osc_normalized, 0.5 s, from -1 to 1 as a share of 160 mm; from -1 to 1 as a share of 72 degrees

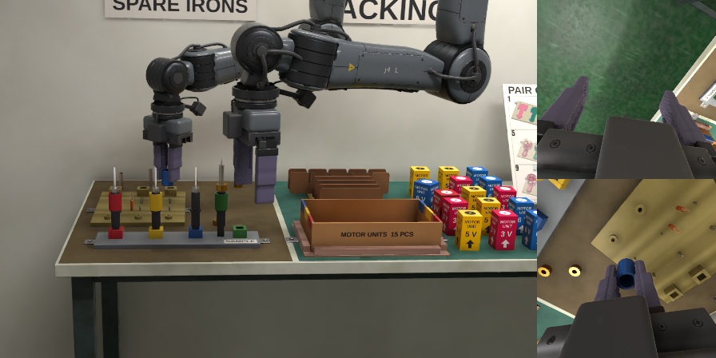R 417 -220 99, 1 0 -100, 65 -76 0, 23. L 383 253 205, 0 0 -100, 0 -100 0, 94. Base. Camera 736 1310 528, -32 -91 -27, -94 33 3

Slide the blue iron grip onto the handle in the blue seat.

[-0.065, 0.375, 0.339, 0.003, -0.001, -0.260, 0.99, 0.000, 0.000, 0.000, 0.000, 0.000, 0.000, -1.00, 0.000, 0.000, 0.000]
